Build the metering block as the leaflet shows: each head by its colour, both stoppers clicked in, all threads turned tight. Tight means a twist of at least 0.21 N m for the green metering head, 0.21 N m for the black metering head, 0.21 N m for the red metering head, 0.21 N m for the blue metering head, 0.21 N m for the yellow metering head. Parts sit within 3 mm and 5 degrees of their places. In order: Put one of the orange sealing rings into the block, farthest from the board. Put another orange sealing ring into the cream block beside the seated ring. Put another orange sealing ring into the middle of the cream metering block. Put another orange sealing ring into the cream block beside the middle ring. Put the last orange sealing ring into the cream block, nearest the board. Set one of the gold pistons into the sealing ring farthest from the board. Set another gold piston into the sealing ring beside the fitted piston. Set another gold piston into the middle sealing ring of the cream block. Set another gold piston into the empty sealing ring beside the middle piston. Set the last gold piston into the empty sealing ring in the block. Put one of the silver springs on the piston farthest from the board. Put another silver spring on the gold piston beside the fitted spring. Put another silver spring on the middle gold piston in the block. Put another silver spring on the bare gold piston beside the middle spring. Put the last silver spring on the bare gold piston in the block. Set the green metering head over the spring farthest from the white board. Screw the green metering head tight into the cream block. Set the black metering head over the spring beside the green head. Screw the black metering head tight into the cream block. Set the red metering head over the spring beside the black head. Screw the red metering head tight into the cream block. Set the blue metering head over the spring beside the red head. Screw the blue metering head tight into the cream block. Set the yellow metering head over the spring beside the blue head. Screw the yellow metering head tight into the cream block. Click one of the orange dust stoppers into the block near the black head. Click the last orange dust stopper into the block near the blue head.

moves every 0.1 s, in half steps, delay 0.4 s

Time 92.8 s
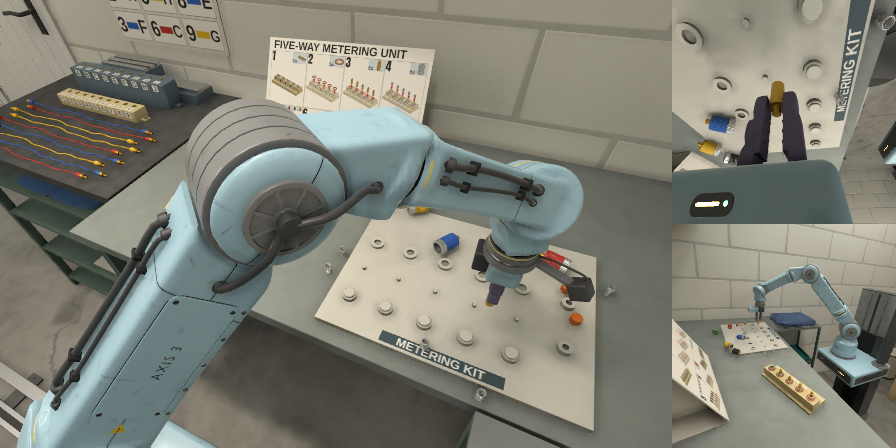C545 R552630332500600500459500409013e486545300

R408498569
R408500567e448486527
R406500567502500502500e448488529
R406500567
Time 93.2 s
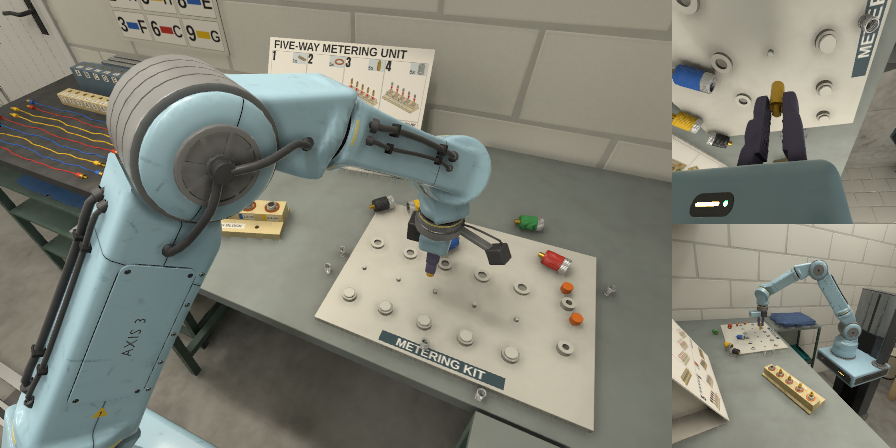C545 R531630347500600499459500409013e474539305

R408500569
R408500569
R406500569
R406500569
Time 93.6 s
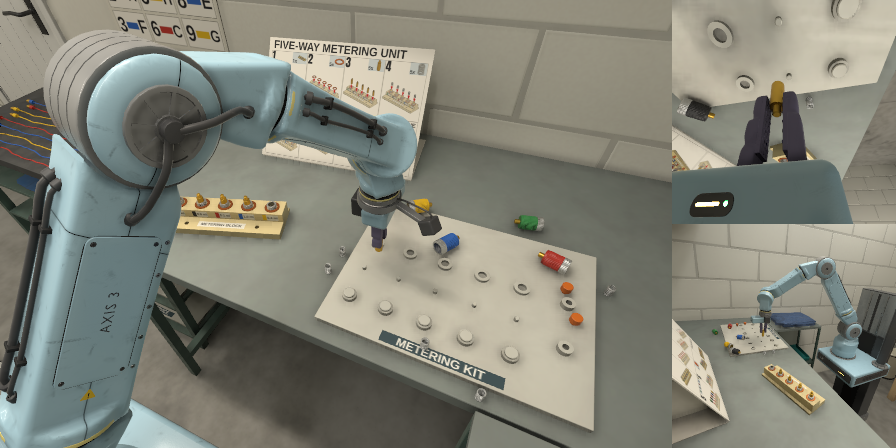C545 R510630361500600500459500409013e463535310

R406500569
R406502569
R409502564
R415502562
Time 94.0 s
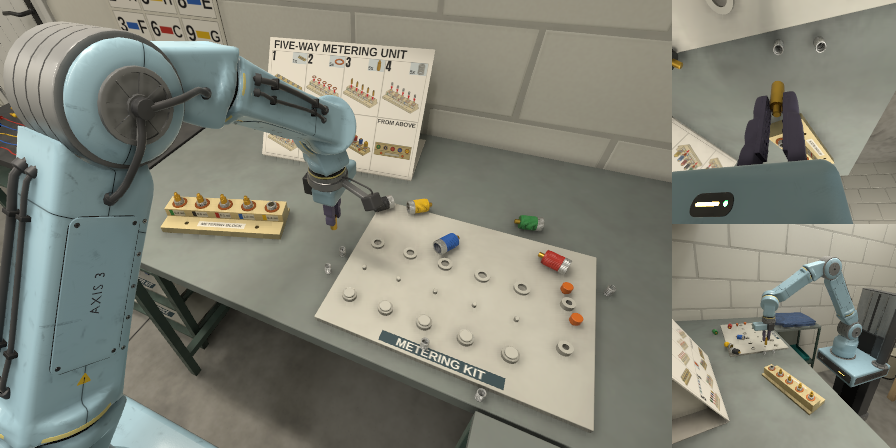C545 R489630376500600500459500409013e453535316

R426502553
R440502544
R459508530e476512520
R476512518
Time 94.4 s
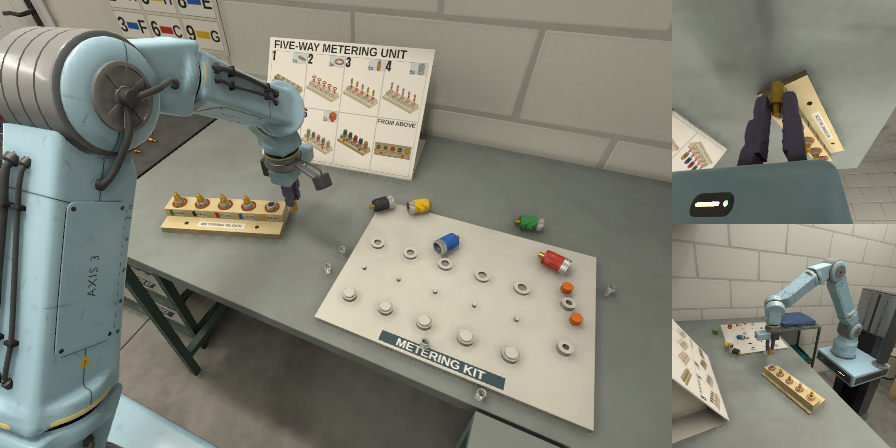C545 R469630391500600500459500409013e444537323

R489512507
R498508502
hold
R500500500
